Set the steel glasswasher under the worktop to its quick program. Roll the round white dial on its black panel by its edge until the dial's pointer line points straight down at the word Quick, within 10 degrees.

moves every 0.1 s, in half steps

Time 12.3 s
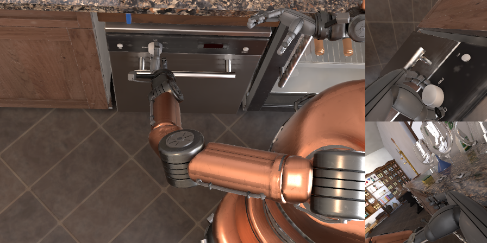C569 R559759402422508438438504578081t513490603i518589604m503590605r489590602e648702447 L498835430494500600500400500050t513492604i520430605m505429605r492466555e513760327

L493498496500500469500
L497496497500500471500
L500496500502500479500
L501498502503500487500e505502505
hold
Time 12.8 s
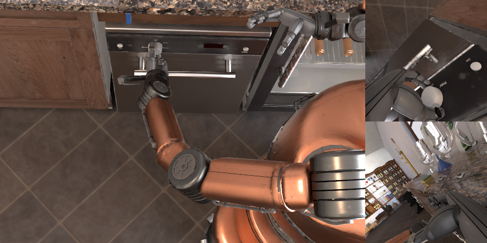C569 R559759402422508438438504578081t513490603i518589604m503590605r489590602e647702447 L497835430494501600478403500050t513492604i520430605m505429605r492466555e520769323

L500498500
hold
Lt500498500i500501500m500501500
L502500501499500498500t500495500i500505500m500505500
Lt500495500
L502500501499500498500t500495500i500505500m500505500
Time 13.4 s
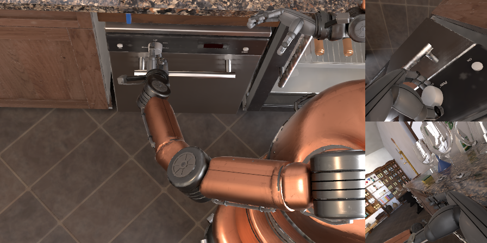C569 R559759402422508438438504578081t513490603i518589604m503590605r489590602e648702447 L497835430494501600477403500043t513489604i520433605m505433605r492466555e519769323

Lt500496500i500505500m500505500
L502500499t500496500i500505500m500505500
Lt500496500i500505500m500505500
Lt500501500i500505500m500505500
Lt499500500i501500500m500501500
Lt501485498i499506499m500506498r500500499
